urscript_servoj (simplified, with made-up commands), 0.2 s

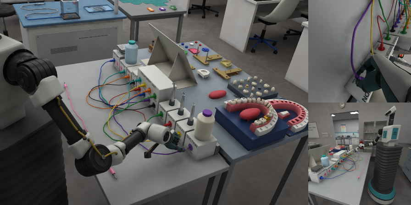R joints -6 43 90 34 -38 -70, 455 -541 49, 44 -66 -61, 60 72 -34, 1, tips 10 36 124, 17 59 126, 7 45 63, -10 43 55, -22 42 51. Torso joints 430. Base. Camera -540 -921 1022, 72 40 -57, 53 -84 9
servoj([-0.1054, 0.7540, 1.5769, 0.5993, -0.6657, -1.2273])
rq_move(252)
set_thumb([0.010, 0.036, 0.124])
set_index([0.017, 0.059, 0.126])
set_middle([0.007, 0.045, 0.063])
set_ring([-0.010, 0.043, 0.055])
set_little([-0.022, 0.042, 0.051])
set_torso([0.430])
set_base([0.000, 0.000, 0.0000])

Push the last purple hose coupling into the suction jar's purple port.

servoj([-0.0857, 0.7470, 1.5610, 0.6037, -0.6714, -1.2411])
rq_move(255)
set_thumb([0.012, 0.047, 0.120])
set_index([0.018, 0.047, 0.122])
set_middle([0.007, 0.044, 0.063])
set_little([-0.021, 0.041, 0.052])
set_base([0.000, 0.000, -0.0001])
